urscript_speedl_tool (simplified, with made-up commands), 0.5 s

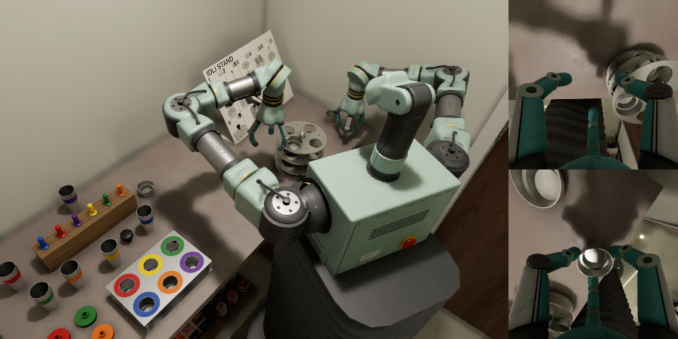R 398 916 1127, 0 100 0, 69 0 -72, 48, tips 0 -30 146, 29 17 146, -28 16 146. L 80 793 901, 1 100 0, 19 0 98, 73, tips 0 45 147, 38 -22 147, -39 -22 147. Base. Camera 969, 3 72 70, 100 -4 0

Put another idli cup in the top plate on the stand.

right: speedl(in_tool([-0.157, -0.018, -0.159, -0.01, 0.00, -0.13]), a=5)
right: rq_move(195)
right: set_thumb([0.000, 0.000, 0.000])
right: set_index([0.000, 0.000, 0.000])
right: set_middle([0.000, 0.000, 0.000])
left: speedl(in_tool([0.209, -0.090, 0.060, -0.01, 0.01, 0.14]), a=5)
left: rq_move(122)
left: set_thumb([0.000, 0.000, 0.000])
left: set_index([0.000, 0.000, 0.000])
left: set_middle([0.000, 0.000, 0.000])
set_base([0.000, 0.000, 0.000])
